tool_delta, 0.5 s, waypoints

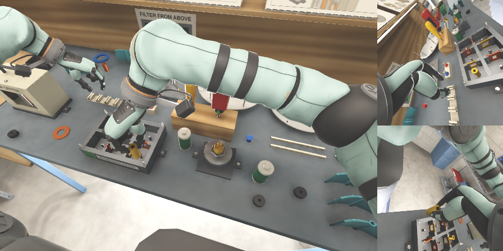R -128 330 192, 0 100 0, -88 0 -48, 5, tips 13 27 105, 13 51 105, 6 38 53. L -289 367 418, 0 100 0, -98 0 -18, 13, tips 12 -22 104, 13 -57 106, 6 -37 62. Base. Head 17 46. Camera 1349, -3 80 59, 100 4 0

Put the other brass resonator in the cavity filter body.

R500500500500500500495t502512497i501490497m500500500 L500500499500500500499t500501500i500500500m500500500 B538598495 E501500
